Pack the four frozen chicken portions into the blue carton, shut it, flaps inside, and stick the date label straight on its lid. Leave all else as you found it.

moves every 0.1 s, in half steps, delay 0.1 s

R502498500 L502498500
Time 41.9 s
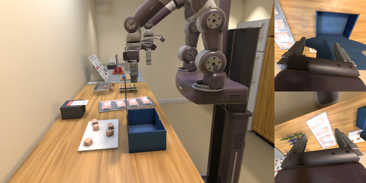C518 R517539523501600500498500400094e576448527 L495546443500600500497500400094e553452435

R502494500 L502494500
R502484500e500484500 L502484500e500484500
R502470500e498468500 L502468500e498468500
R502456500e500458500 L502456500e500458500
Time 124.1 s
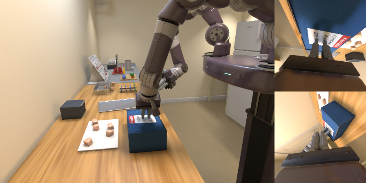C518 R520563460431534436542591504006e549476501 L506583426494587550400498491016e540471392

R496482536 L503496497
R497492514 L503484497498500500500
L508478500499500496500
L526484502
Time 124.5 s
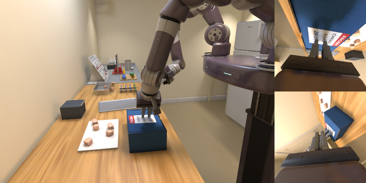C518 R518560467431535436542591504006e554472509 L506581425492587549401496491016e541470392

L533498501
L526514502
R502498500 L514520501500500498500
L505514497501500494500
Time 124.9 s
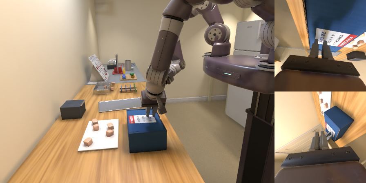C518 R519560467431534436542591504006e554472509 L512583426493587549400497491016e543468392

L500506498500500498500
L502504498500500508500
L502496498500500510500
L502480498498500500500
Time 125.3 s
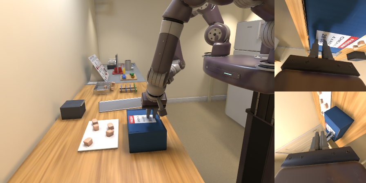C518 R519560467431534436542591504006e554472509 L512583426491586550401494491016e543469392

L502458492499500496500
R502498498 L504436480
L504442480
L507470489
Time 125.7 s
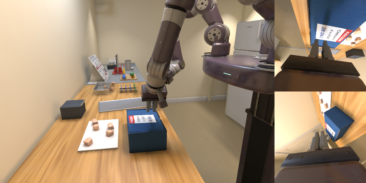C518 R518560467431534436542591504006e554472509 L512574424492587549400496491016e545462391

hold
hold
hold
hold
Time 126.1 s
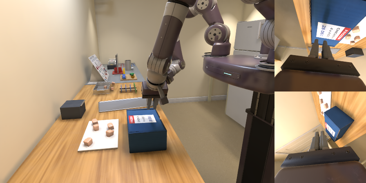C518 R518560467431534436542591504006e554472509 L512572423492587549400496491016e546459390

L502498498
R503498497
R503498497
hold
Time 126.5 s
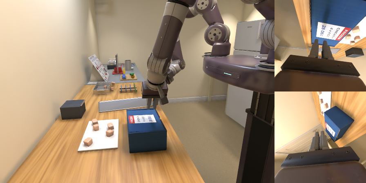C518 R518560467431534436542591504006e553472509 L512572423492587549400496491016e546459390

hold
R502498498500500500540 L509484469500500500540
R502498498500500500540 L516470438500500500540
R503498497500500500540 L522458413500500500540
R503498497500500500540 L525452397500500500538
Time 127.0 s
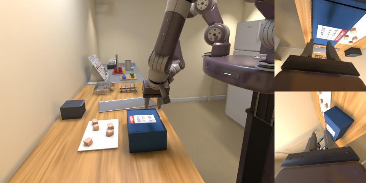C518 R518560467431534436542591503042e553472508 L514569417492587549400496491056e548456385

R502498498500500500540 L529450392
R502498500502500500513 L528452396
L523460415
R502498498500500500500 L518470438
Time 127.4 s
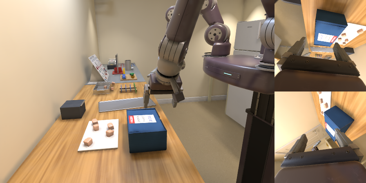C518 R518560467431535436542591504094e554471508 L519558394492586550401496491094e555447371

L509484467
hold
hold
hold
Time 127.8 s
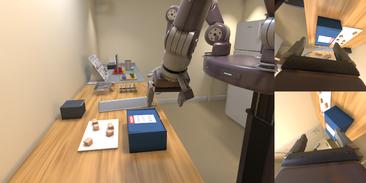C518 R518560466431535436542591504094e553471508 L520554386492586550400496491094e558444367

R502498500 L504498499
hold
R502498500
hold
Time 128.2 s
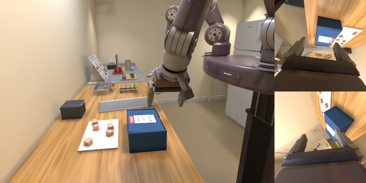C518 R518560467431535436542591504094e554471508 L521554386492587549400496491094e559444367

L502500498
hold
L502498498
hold
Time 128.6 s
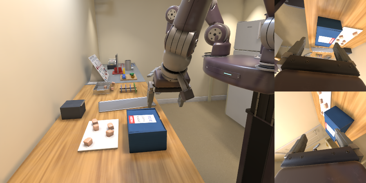C518 R518560467431535436542591504094e554471508 L521555386492587549400496491094e558444366

hold
hold
hold
hold
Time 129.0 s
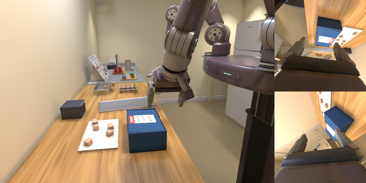C518 R518560467431535436542591504094e554471508 L521554386492587549400496491094e559444366

done
